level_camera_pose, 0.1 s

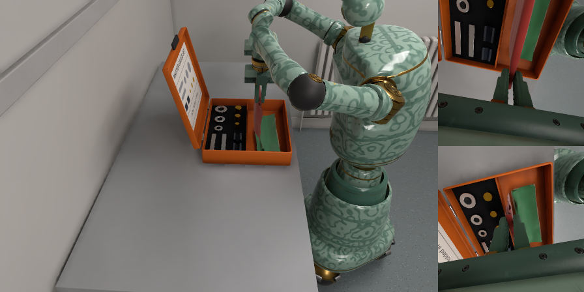R 139 625 1259, 0 100 0, 100 0 -6, 10. L 128 626 1043, 0 100 0, 100 0 -7, 9. Base. Camera 861, -2 62 78, 100 2 0
R535656565500600500600500494010 L532657511500600500600500493009 B500500500

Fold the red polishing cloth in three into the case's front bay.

R535659564500600500600500494001 L533659510500600500600500493000
